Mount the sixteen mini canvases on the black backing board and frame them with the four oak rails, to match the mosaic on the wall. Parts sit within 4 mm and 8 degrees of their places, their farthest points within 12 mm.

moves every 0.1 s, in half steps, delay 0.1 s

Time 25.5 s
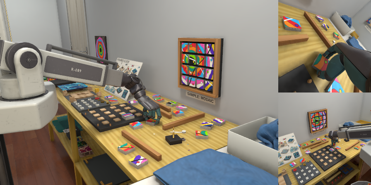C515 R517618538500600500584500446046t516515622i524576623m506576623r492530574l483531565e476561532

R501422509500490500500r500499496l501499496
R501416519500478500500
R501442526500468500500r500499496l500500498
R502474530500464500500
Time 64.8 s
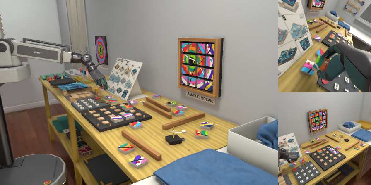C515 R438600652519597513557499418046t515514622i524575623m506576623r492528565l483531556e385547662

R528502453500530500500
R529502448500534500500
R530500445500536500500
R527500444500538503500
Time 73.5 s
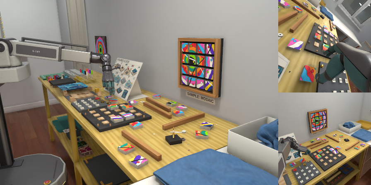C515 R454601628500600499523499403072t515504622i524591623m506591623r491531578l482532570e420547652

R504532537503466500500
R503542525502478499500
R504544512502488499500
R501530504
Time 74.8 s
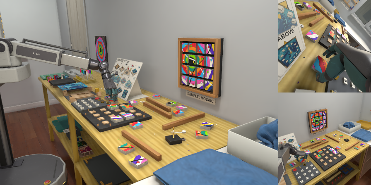C515 R455615634500600500543500410062t515508622i524584623m506585623r491531578l482532570e415559656

R502516499t500503500i500494500m500495500
R500508500t500503500i500495500m500495500
Rt500504500i500495500m500495500
Rt500504500m500495500
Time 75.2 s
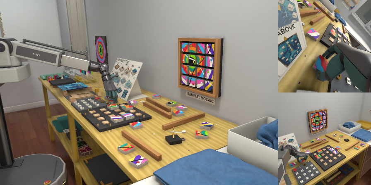C515 R455618634500600500543500410051t515511622i524576623m506579623r491531578l482532570e416562656

Rt500499500i500501500m500495500
Rt500501500m500499500
Rt500511499i499496500m500496499r500500498l501500500
Rt501521496i499490499m500492498r500499496l501500497
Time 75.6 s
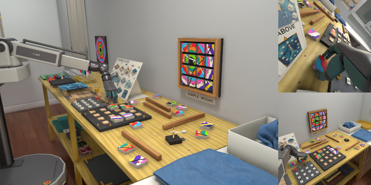C515 R455618634500600500543500410050t515512622i524577623m506576623r491531578l482532570e415562656

Rt502527494i499487499m500488497l502499496
R502496499t502525494i499487498r500499496
R502472499t502525494i499485498m499486496r500499496l502500496
R500444497500498500500r500499496l501499496
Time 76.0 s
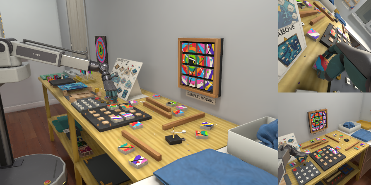C515 R455617634500600500543500410046t515515622i524576623m507576623r492530574l483531566e415561656

R499424488500488500500r500499496l501499496
R497420478500478500500i498486498r500499496l501499496
R494442467500470500500r500499496
R494474460500466500500r500499496l500500498
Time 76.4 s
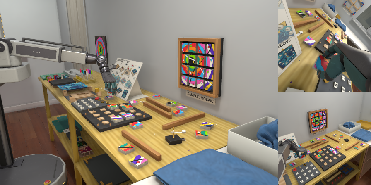C515 R454600630500600500556500417046t515515622i524575623m506576623r492529569l484530560e411547650

R494494460500464500500r500499496l500501498
R494498460500462500500
R494500460499462498500
R494502460499464498500r500500497l500500499
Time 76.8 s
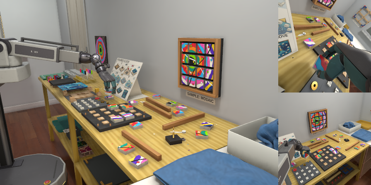C515 R453599623500600500575500433046t515515622i524575623m506576623r492528566l483531558e406545641

R494502460500464500500
R494500460500464500500
R493500459500462500500
R493500459500462500500
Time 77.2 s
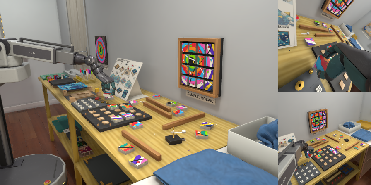C515 R452599614500600500590500456046t515515622i524575623m506576623r492528565l483531556e401546628

R494500460500464500500
R492500461500464500500
R494500460500462500500
R494500460500462500500
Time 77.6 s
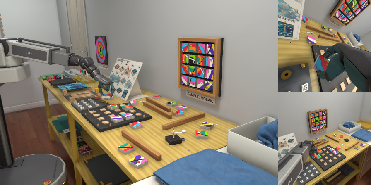C515 R450599605500600500598500483046t515515622i524575623m506576623r492528565l483531556e398546615

R494502460500462500500
R494502460500462500500
R494500460500462500500t501526494r500501498
R494500460500464500500
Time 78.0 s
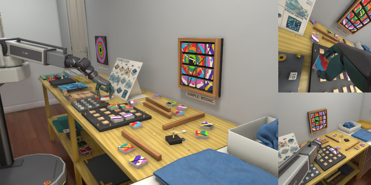C515 R449600597500600500599499511046t515515622i524575623m506576623r492528565l483531556e398546601

R494500460500464500500
R494502460500462500500
R494512463500464500500
R494526467500468500500
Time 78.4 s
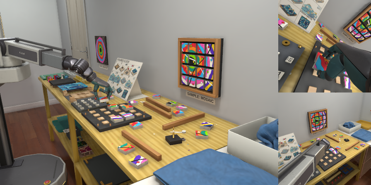C515 R447600588501600501592499538046t515515622i524575623m506576623r492528564l483531556e400546587

R498538480500478500500
R500542490501490502500
R500526497
hold
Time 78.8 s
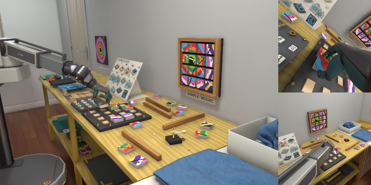C515 R446607584501600501586499550046t515515622i524575623m506576623r492528564l483531556e402552579

hold
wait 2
R501508502
R501516504501500502500
R501516504
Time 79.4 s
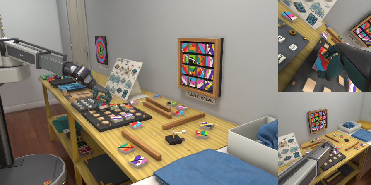C515 R446608584501600501587499550046t515515622i524575623m506576623r492528564l483531556e402554578

R501514502
R501512502
R500510500
R500510500
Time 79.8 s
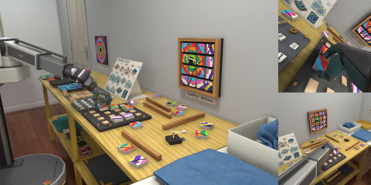C515 R446611584500600502587499550046t515515622i524575623m506576623r492528564l483531556e402557579

R501508502
R501506502
hold
hold
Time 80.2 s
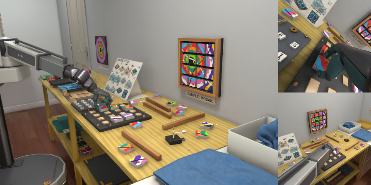C515 R446613585500600502587499550046t515515622i524575623m506576623r492528564l483531556e402558579

Rt502520496i499490499m500490498
Rt500507499i500496499m500497499r500500499
R502500499t500499500i500501500m500501500r500500501
Rr499500500
R501496502t500499500r500500499
R501492502t500499500i500501500m500501500r500500499
R501482502t500497500i500503500m500503500
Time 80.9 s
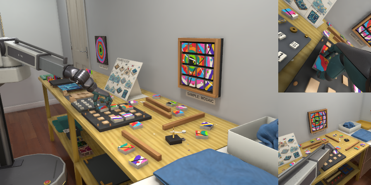C515 R446612584500600502587499550050t515513622i524577623m506578623r492528564l483531556e402557579

R504474502t500494500i500508500m500508500r500500503l500500503
R516478506502500496500t500492500i500510500m500510500r500499505l500500508
R531486513503500490500t500496500r499502509l500500506
R540496516504500488500r499501506l500501509
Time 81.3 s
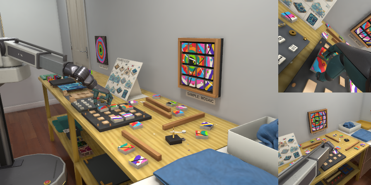C515 R447608585501600502587498550063t515507622i524585623m506585623r493528567l483530559e403554579

R540504516504500488500t500501500m500501500r499501504
R527510510r500501503l500501505
R509512506r500501503l500502504
R501518502l500501502
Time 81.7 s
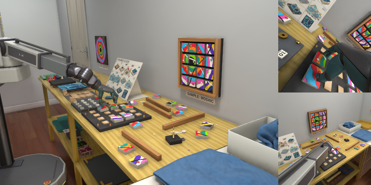C515 R455609588508600505586490550067t515506622i524588623m506588623r492530575l482531567e407557580

R500522500t500501500r500501502l500501502
R501526502l500500502
R501530502
R503530500
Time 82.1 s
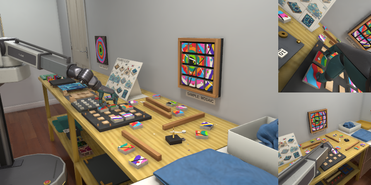C515 R455610588508600504586491550066t514507622i524588623m506588623r492531578l482532569e407558580

Rt501499501
R504528502t501498501
Rt501498501
R504522502t501494501i500503499m500503500
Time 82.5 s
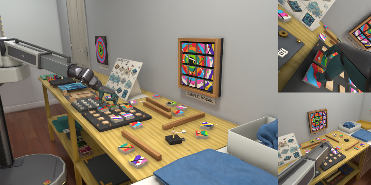C515 R454610588506600503586494550065t514508621i524588623m506588623r492531578l482532570e408557581

R503498505
R501468512t502493502
R494448543504496495500t502495501i500501500
R486450578502494499500t500500499
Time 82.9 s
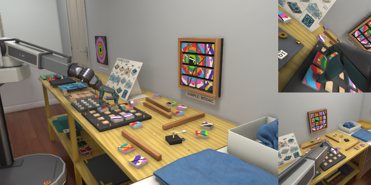C515 R455606590507600504586492550074t516502623i524591622m506591623r492531578l482532570e407552584

R485472601498492501500t499502499
R487490610497492502500
R486500612498492504500t499501500
R486500612500490503500
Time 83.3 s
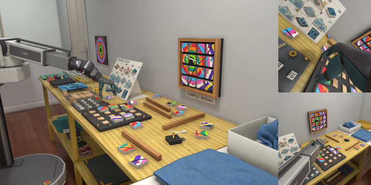C515 R452601609506600503583493555073t515503622i524591622m506591623r492531578l482532570e404549598

R488500611500490503500
R485500611498492504500
R485500611499492506500
R487504610498490504500
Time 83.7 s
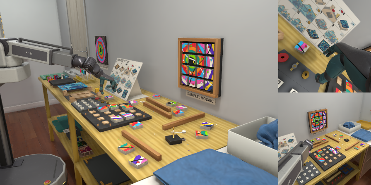C515 R448601636503600501580497561073t515504622i524591622m506591623r492531578l482532570e402547623

R488518601498492504500
R489534589500494503500
R494544558501494502500
R497544527
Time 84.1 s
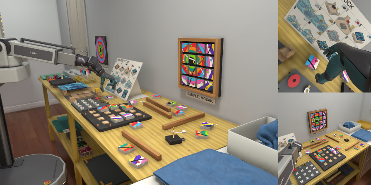C515 R445604655501600500576500564073t515504622i524591622m506591623r492531578l482532570e401550636

R499526508
R500510503500500500500
hold
hold
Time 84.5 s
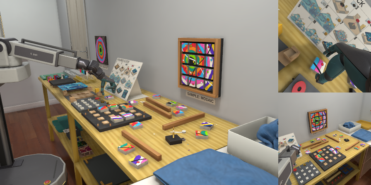C515 R444610659500600500575500566073t515504622i524591622m506591623r492531578l482532570e401555639

R503512498t500501500i500495501m500498500
R502524496t500505500i500492501m500495500
R502528499
R500526500t500504500i500497500m500495500
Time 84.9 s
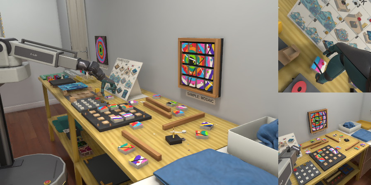C515 R445613658500600500575500566069t515505622i524587623m506589623r492531578l482532570e402557639

R502522499t500503500i500498500m500495500
R502516499m500495500
Rt500503500i500498500m500495500
Rt500504500m500495500
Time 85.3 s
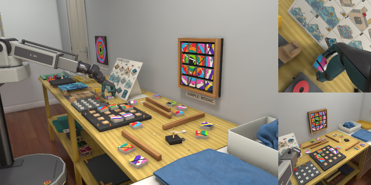C515 R445617658500600500575500566058t515510622i524583623m506583623r492531578l482532570e402561638

Rt500504500i500498500m500495500
Rt500504500m500495500
Rt500503500i500498500m500495500
Rt500499500m500499500
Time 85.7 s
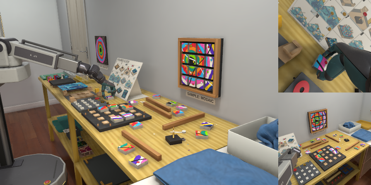C515 R445618658500600500575500566051t515513622i524581623m506578623r492531578l482532570e402561638

R502502499
Ri500499500
hold
hold
Ri500499500
hold
Ri500499500
Ri500498500
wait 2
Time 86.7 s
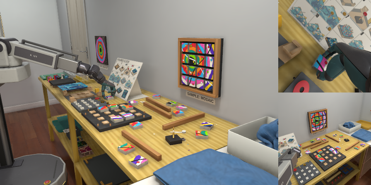C515 R445618658500600500575500566051t515512622i524578623m506577623r492531578l482532570e402561638

Ri500495500
Ri500492500
Rt500504499i500496499m500498499
Rt501515498i499493499m500493498r500499497l501500498
Rt502524495i498489498m500489497r500499496l501499496
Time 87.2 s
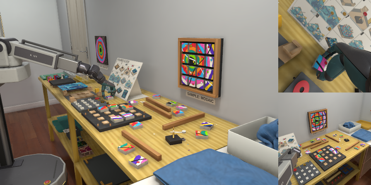C515 R445618658500600500575500566049t515512622i524575623m506577623r492531578l482532570e402561638

Rt502526494i498485498m500488497r500499496l502499496
Rr500499496l502499496
Ri499484498m499487497r500499496l502500496
Rr500499496l501499496
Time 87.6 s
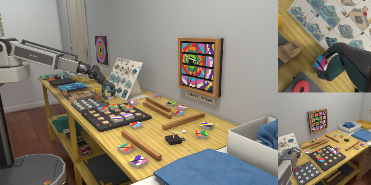C515 R445618658500600500575500566046t515515622i524576623m507576623r492530574l483531566e402561638

R500492500t502525494r500499496l501499496
R502466499r500499496l500500497
R503440493500504500500r500499496
R507422478500512500500r500499496l500500498
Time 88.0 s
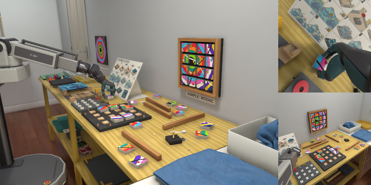C515 R445615658500600500575500566046t515514622i524575623m506575623r492529570l484530561e402558638

R510424461501522502500r500499496l500500498
R511450443501530502500
R512478433500534500500
R512494430499536498500
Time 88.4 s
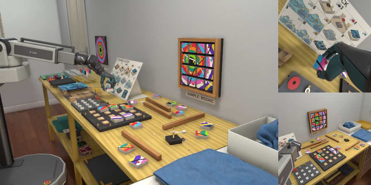C515 R446600649500600500586500551046t515514622i524575623m506575623r492528566l483530558e399546632

R510500431499536498500r500501498l500501499
R509502430500536500500
R508500428500536500500
R505500428500536500500r499501498
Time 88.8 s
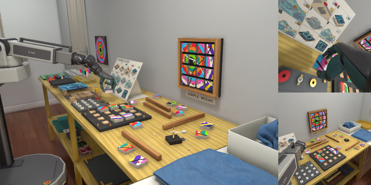C515 R448599635500600501596500529046t515514622i524575623m506575623r492528565l483531557e398545627

R504502429497536500500
R503502427497538500500
R503502427500538500500
R500500427500536500500
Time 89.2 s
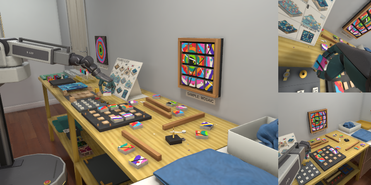C515 R449599618501600501600499498046t515514622i524575623m506575623r492529564l483531556e397545618

R497500426497536500500
R497502426497536500500
R497502426498536501500
R495502427498536501500
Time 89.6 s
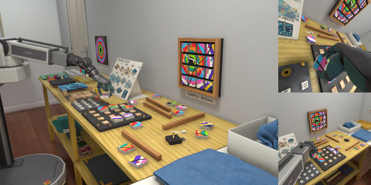C515 R448599603501600500597499475046t515514622i524575623m506575623r492529564l483531556e396546613

R493502427498538501500
R491502428500538500500
R488500428497536500500
R488500430497536500500
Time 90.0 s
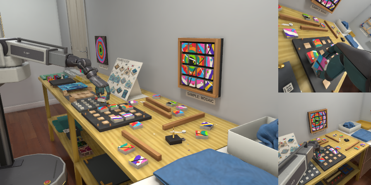C515 R447599587501600501586500449046t515514622i524575623m506575623r492529564l483531556e397546606

R487502429498536501500
R485502430498536501500
R484506433498536501500
R485518437498534501500
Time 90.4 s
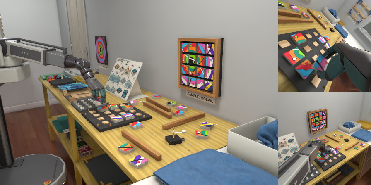C515 R444599572501600500570499428046t515514622i524575623m506575623r492529564l483531556e398546599

R488532448498530501500
R491542467498518501500
R496538488500508500500
R499522498
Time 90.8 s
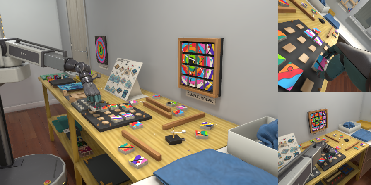C515 R441606560501600499553499415046t515514622i524575623m506575623r492529564l483531556e400552593

hold
hold
hold
hold
R501508502501500502500
